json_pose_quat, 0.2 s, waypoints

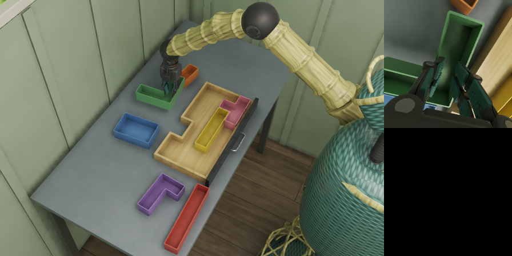R 856 -306 114, 0 0 -100, -100 -4 0, 29. Camera 270 865 1553, 23 -56 -80, -91 -41 2
{"arm": {"position": [0.856, -0.306, 0.114], "rotation": [0.000, -0.721, 0.693, -0.001], "gripper": 0.029}}

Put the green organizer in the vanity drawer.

{"arm": {"position": [0.855, -0.306, 0.116], "gripper": 0.030}}
